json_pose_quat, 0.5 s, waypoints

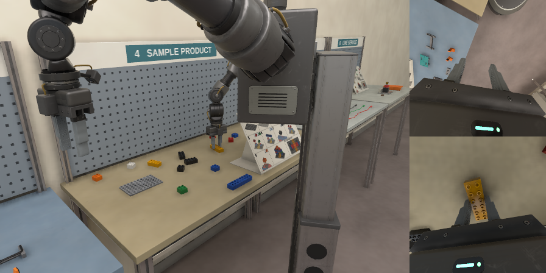R 329 -549 23, 0 0 -100, -73 -69 0, 31. L 440 420 380, 0 0 -100, -93 36 0, 54. Base. Camera 53 870 575, 22 -92 -32, -97 -23 -3
{"right": {"position": [0.329, -0.549, 0.023], "rotation": [0.000, -0.918, 0.396, 0.001], "gripper": 0.031}, "left": {"position": [0.440, 0.420, 0.380], "rotation": [0.001, -0.565, 0.825, -0.001], "gripper": 0.054}, "base": [0.000, 0.000, 0.000]}

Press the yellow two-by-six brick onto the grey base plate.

{"right": {"position": [0.329, -0.549, 0.039], "gripper": 0.000}}
